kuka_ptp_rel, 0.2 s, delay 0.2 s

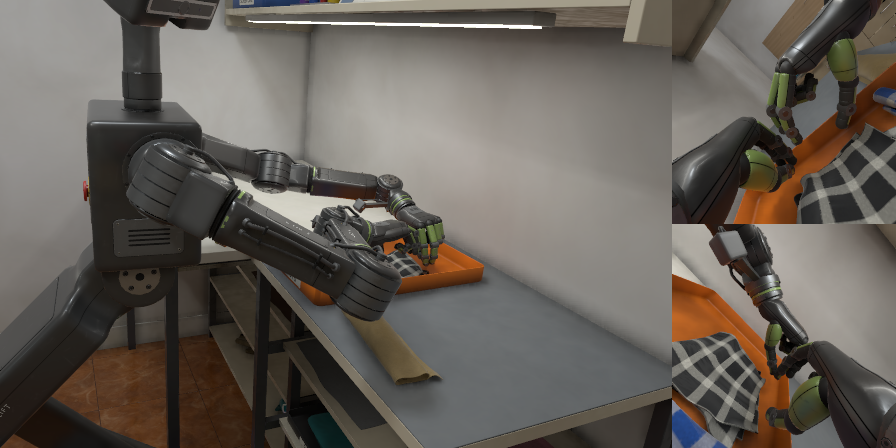R joints 64 24 -86 106 -6 -72 75, 565 2 864, 58 1 -81, 78 26 57, 50, tips 15 14 124, 24 79 126, 6 79 125, -10 40 66, -22 40 59. L joints 69 14 -63 37 128 -62 -90, 637 13 853, 16 -50 -85, -3 86 -51, 0, tips 15 -41 124, 24 -50 125, 6 -50 125, -10 -41 61, -22 -41 55. Torso joints 347. Base. Camera -48 -1042 1318, 37 88 -30, 93 -37 7

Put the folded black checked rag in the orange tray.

R: PTP_REL {A1 -0.37, A2 -1.23, A3 -0.18, A4 -0.95, A5 -1.01, A6 -1.86, A7 0.15}
R: GRIP(50.2)
L: PTP_REL {A1 -0.32, A2 -0.07, A3 0.14, A4 -0.21, A5 -0.04, A6 -0.01, A7 -0.40}
L: GRIP(0.2)
